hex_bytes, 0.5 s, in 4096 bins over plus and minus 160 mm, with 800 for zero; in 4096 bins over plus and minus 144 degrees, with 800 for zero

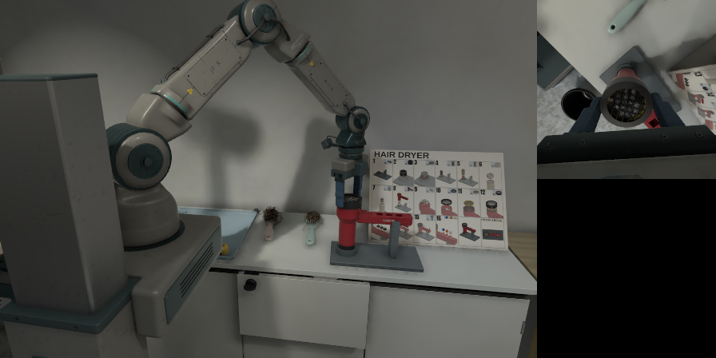R 218 378 988, 0 100 0, 71 -1 70, 72. Base. Camera 557, -1 31 95, 100 2 0

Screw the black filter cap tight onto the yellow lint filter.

7FC8107FF7FE800AD3660800800800
